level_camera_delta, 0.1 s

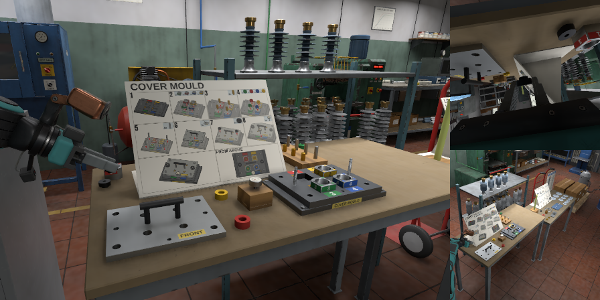R -256 223 595, 73 53 44, -51 0 86, 29. Base. Camera 315, 0 30 95, 100 -1 0

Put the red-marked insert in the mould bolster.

R502545497500499500490 B500500500
